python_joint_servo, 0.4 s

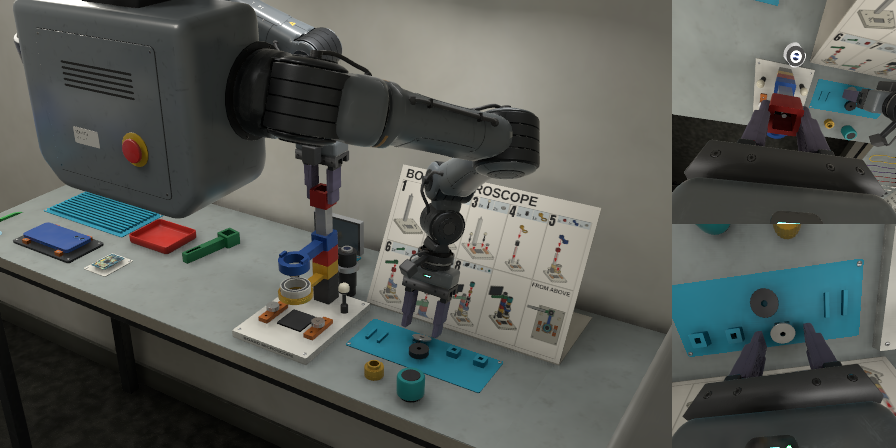R joints 69 34 -109 80 -64 0 133, 412 -231 36, -23 5 -97, -5 100 6, 54. L joints 103 8 -115 100 -65 9 1, 428 6 252, -1 0 -100, -1 -100 0, 39. Torso joints 512. Base. Camera -789 -844 914, 74 50 -44, 55 -83 -2
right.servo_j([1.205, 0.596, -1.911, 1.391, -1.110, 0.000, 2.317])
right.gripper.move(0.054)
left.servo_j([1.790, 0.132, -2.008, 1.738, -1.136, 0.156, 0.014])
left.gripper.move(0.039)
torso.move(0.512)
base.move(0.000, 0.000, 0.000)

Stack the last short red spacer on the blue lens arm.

left.servo_j([1.778, 0.130, -2.016, 1.732, -1.129, 0.145, 0.010])
left.gripper.move(0.029)
